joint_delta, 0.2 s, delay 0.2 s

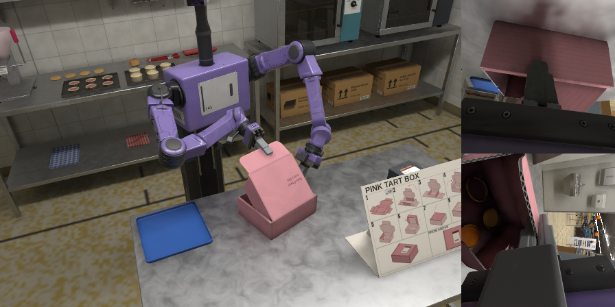R joints 71 26 85 131 -130 -132 53, 454 -13 1081, 92 1 -38, 38 0 92, 6. L joints 121 7 9 95 -145 41 39, 508 99 929, 1 -59 -81, 100 1 1, 0. Torso joints 839. Base. Camera 1356 -784 1838, -70 47 -54, 59 81 -7

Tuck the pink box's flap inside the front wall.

R507445284395224401688494 L491490497492499497507500 B500500500
